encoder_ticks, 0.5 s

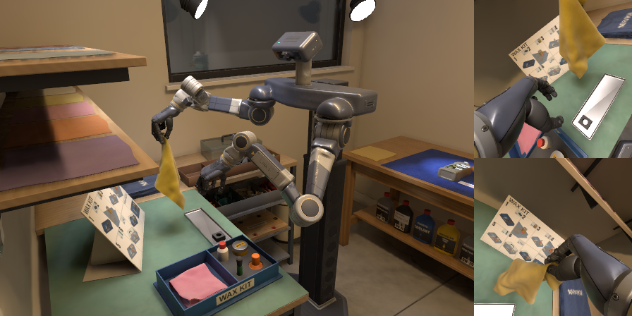R joints 48 99 -66 98 63 -94 62, 548 -232 1188, 9 -3 -99, 95 -29 10, 0, tips 14 38 125, 26 48 125, 4 51 126, -10 43 56, -22 42 51. L joints 22 52 -56 110 41 -91 33, 458 -1 1036, -5 -15 -99, -88 47 -3, 44, tips 15 -18 124, 24 -76 126, 7 -77 125, -10 -40 66, -21 -39 59. Torso joints 616. Base. Camera 955 988 1576, -49 -80 -35, -85 53 -3
2599,3179,1294,3163,2767,979,2748,0,14,38,125,26,48,125,4,51,126,-10,43,56,-22,42,51,2296,2638,1406,3297,2513,1012,2425,44,15,-18,124,24,-76,126,7,-77,125,-10,-40,66,-21,-39,59,616,0,0,2048

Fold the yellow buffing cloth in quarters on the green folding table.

2615,3170,1335,3149,2816,1025,2622,0,18,64,114,20,36,120,5,38,119,-10,43,56,-21,41,51,2333,2517,1443,3307,2519,1111,2465,44,15,-17,124,24,-76,126,7,-77,125,-10,-40,66,-21,-39,59,616,0,0,2048
